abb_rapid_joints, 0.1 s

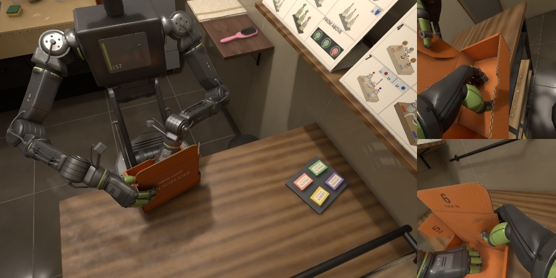R joints 53 35 -49 88 83 -48 38, 566 -45 980, -17 77 -61, 98 21 0, 6, tips 15 38 123, 21 59 125, 4 59 125, -13 58 122, -28 58 109. L joints 37 21 -50 105 37 -75 10, 455 6 837, -1 0 -100, -69 72 0, 53, tips 15 -15 124, 20 -84 125, 4 -81 125, -13 -83 122, -27 -85 110. Torso joints 417. Base. Camera 963 -26 1734, -55 23 -81, 35 93 3
T_ROB_R: MoveAbsJ [53.3,35.1,-49.1,88.1,83.2,-47.9,37.7], vmax, fine, tool0;
T_ROB_R: g_MoveTo 5.9;
T_ROB_R: Set_thumb [14.8,38.0,122.8];
T_ROB_R: Set_index [21.3,58.6,124.5];
T_ROB_R: Set_middle [3.8,59.0,124.5];
T_ROB_R: Set_ring [-13.0,58.0,121.8];
T_ROB_R: Set_little [-27.9,58.5,109.2];
T_ROB_L: MoveAbsJ [36.6,21.0,-49.6,105.1,37.2,-74.6,10.1], vmax, fine, tool0;
T_ROB_L: g_MoveTo 53.0;
T_ROB_L: Set_thumb [15.3,-14.8,123.9];
T_ROB_L: Set_index [20.4,-84.4,125.0];
T_ROB_L: Set_middle [3.8,-81.1,124.5];
T_ROB_L: Set_ring [-12.6,-82.7,121.9];
T_ROB_L: Set_little [-27.3,-84.7,109.6];
Set_torso [417.5];
Set_base [0.0,0.0,0.0];

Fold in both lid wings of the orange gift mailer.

T_ROB_R: MoveAbsJ [53.2,35.2,-49.1,88.2,83.3,-48.0,37.7], vmax, fine, tool0;
T_ROB_R: g_MoveTo 6.2;
T_ROB_R: Set_thumb [14.8,37.0,122.8];
T_ROB_R: Set_index [21.3,59.6,124.5];
T_ROB_R: Set_middle [3.8,60.0,124.5];
T_ROB_R: Set_ring [-13.0,59.0,121.8];
T_ROB_R: Set_little [-27.8,60.0,109.2];
T_ROB_L: MoveAbsJ [38.1,20.9,-48.7,107.5,37.2,-80.1,13.6], vmax, fine, tool0;
T_ROB_L: g_MoveTo 58.6;
T_ROB_L: Set_thumb [15.3,-9.8,124.9];
T_ROB_L: Set_index [21.4,-84.4,126.0];
T_ROB_L: Set_middle [3.8,-84.1,125.6];
T_ROB_L: Set_ring [-12.6,-84.7,121.9];
T_ROB_L: Set_little [-27.3,-86.7,109.6];
